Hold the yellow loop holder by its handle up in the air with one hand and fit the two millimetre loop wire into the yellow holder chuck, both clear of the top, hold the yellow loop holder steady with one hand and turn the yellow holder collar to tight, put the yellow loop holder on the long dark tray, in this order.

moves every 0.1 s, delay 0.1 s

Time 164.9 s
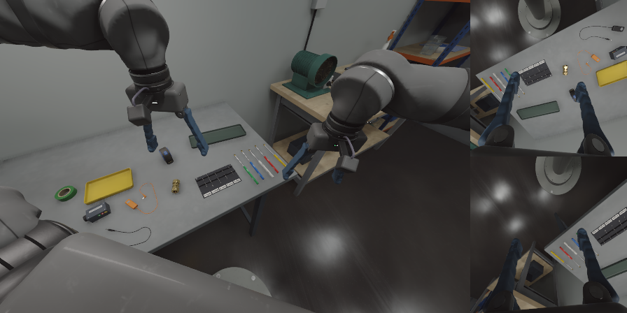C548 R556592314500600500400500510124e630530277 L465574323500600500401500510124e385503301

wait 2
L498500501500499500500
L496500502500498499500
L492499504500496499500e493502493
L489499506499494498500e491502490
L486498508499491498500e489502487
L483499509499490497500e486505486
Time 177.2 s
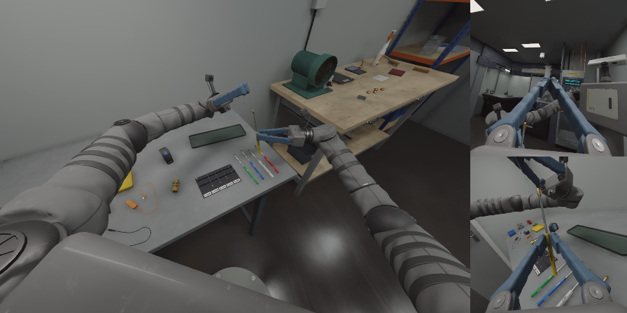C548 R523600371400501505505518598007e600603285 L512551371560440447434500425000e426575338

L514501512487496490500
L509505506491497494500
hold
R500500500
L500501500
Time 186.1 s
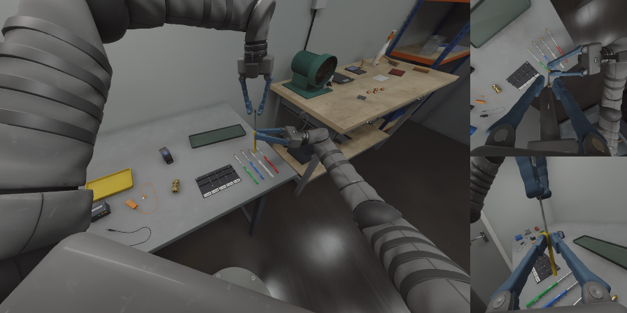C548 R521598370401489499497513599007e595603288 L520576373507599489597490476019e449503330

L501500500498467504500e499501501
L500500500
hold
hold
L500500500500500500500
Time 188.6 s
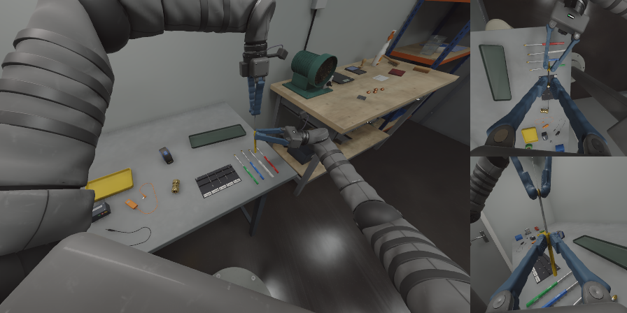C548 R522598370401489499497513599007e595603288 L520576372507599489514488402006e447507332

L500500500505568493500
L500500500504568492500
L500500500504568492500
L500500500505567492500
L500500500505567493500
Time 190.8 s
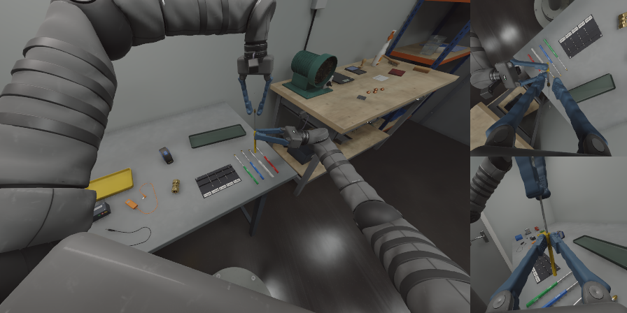C548 R521598370401489499497513599007e595603288 L520576372507599490404510526017e445511334

L500500500496438507500
L500500500495435507500
L500500500495435507500
L500500500495435507500
L500500500495435507500
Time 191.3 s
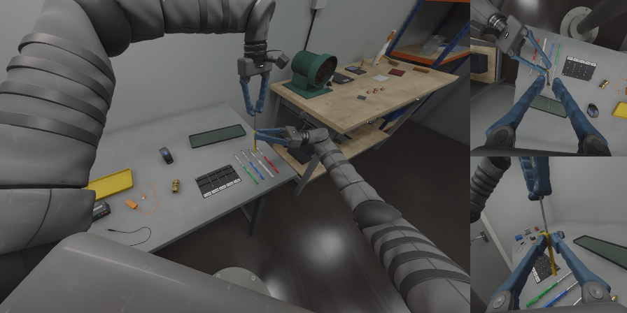C548 R521598370401489499497513599007e595603288 L520576372507599489422499438017e446509333

L500500500495435507500
L500500500495435507500
L500500500495435508500e503494497
L500500500496435508500e504493496
L500500500496435508500e503493496
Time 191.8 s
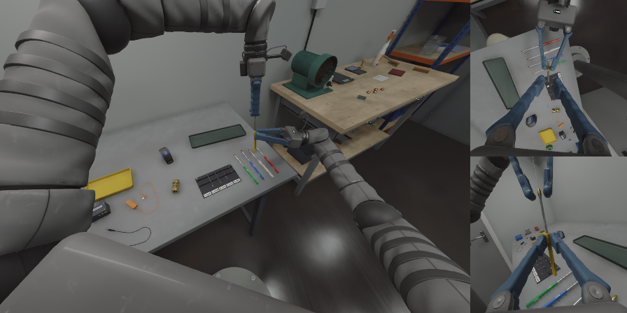C548 R522598370401489499497513599007e595603288 L520576372507599489511488401017e447508332

L500499500496435507500e502495497
L500500500495434507500e502495497
L501500500495434507500
L500500500496447506500
L500500500498468504500
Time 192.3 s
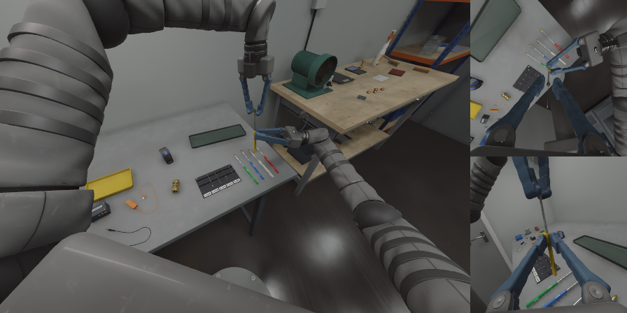C548 R521598370401489499497513599007e595603288 L520576372507599489585488449017e448505331

hold
hold
hold
hold
L500500500500500500490
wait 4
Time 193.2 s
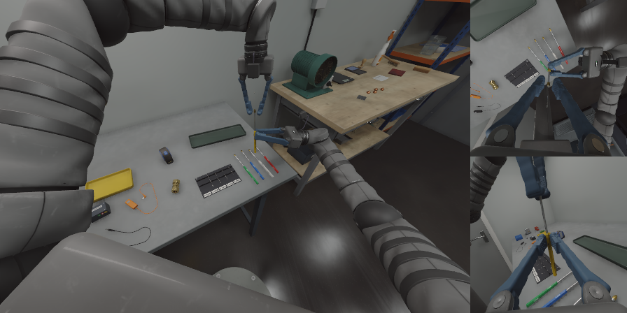C548 R521598370401489499497513599007e595603288 L520576372507599489596491474017e448505330

hold
hold
L499499501
L499499501501512498500
L499500501502533496500
L500500500504552494500
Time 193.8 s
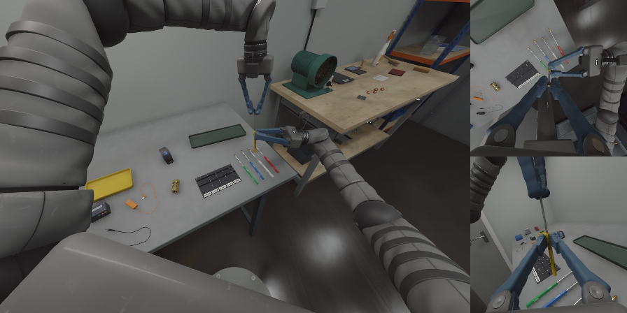C548 R521598370401489499497513599007e595603288 L520576373507599489594490467006e448505331

L500500500505562493500
L500500499505565493500
L500500500505565493500
L500500500504565493500
L500500500504565493500
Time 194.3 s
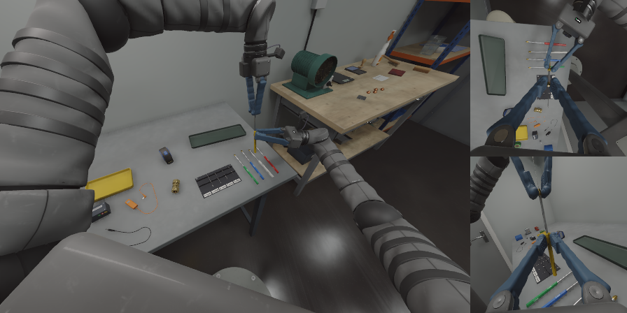C548 R522598370401489499497513599007e595603288 L520576373507599490527488404006e447507332

L500499500504565493500
L500500500505565492500e499501500
L500500500505565492500
L500500500505565493500
L500500500505566493500
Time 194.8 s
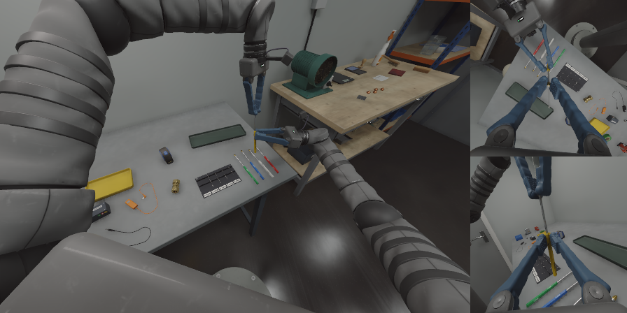C548 R521598370401489499497513599007e595603288 L520576373507599490433497426006e446509333

L500500500504566493500
L500500500504565493500
L500500500505565493500
L500499499504553494500
L500500500502532497500
